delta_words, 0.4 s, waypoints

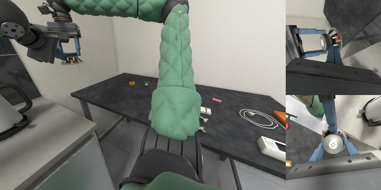R -352 42 502, 4 97 -24, -98 -1 -21, 63. L -351 56 450, -13 52 85, -11 84 -53, 0. Camera 377, 0 48 88, 100 -1 0

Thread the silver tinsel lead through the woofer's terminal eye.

R up 1 cw 1 close 10 L right 0 tipaway 4 cw 3 tipleft 4 open 4
